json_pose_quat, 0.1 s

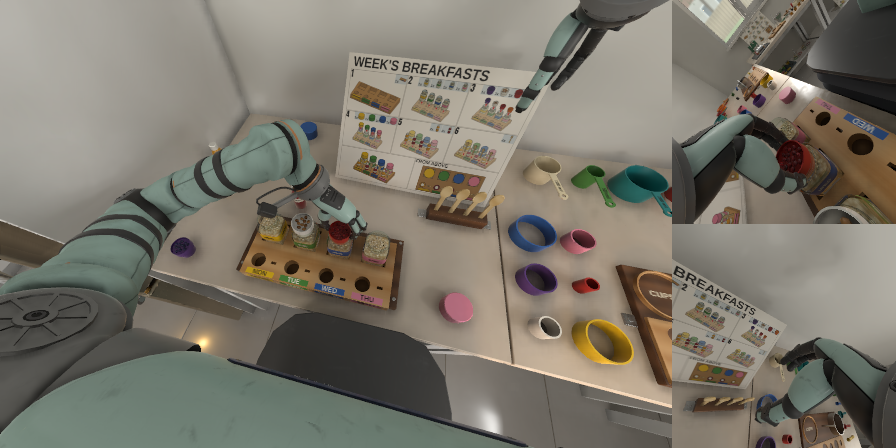R 488 -169 1145, 0 0 -100, 81 -58 0, 63, tips 12 1 105, 18 77 106, 3 77 105. L 349 69 914, -1 1 -100, 9 100 1, 40, tips 12 -12 105, 18 -65 105, 3 -65 105. Base. Head 13 52. Camera 143 17 1324, 47 14 -87, 22 -97 -3
{"right": {"position": [0.488, -0.169, 1.145], "rotation": [0.002, -0.889, -0.457, 0.002], "gripper": 0.063, "thumb": [0.012, 0.001, 0.105], "index": [0.018, 0.077, 0.106], "middle": [0.003, 0.077, 0.105]}, "left": {"position": [0.349, 0.069, 0.914], "rotation": [0.005, -0.047, -0.999, -0.003], "gripper": 0.040, "thumb": [0.012, -0.012, 0.105], "index": [0.018, -0.065, 0.105], "middle": [0.003, -0.065, 0.105]}, "base": [0.000, 0.000, 0.000], "head": [0.227, 0.911]}

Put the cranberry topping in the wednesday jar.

{"left": {"position": [0.349, 0.070, 0.914], "gripper": 0.047, "thumb": [0.012, -0.008, 0.105], "index": [0.018, -0.069, 0.106], "middle": [0.003, -0.069, 0.105]}}
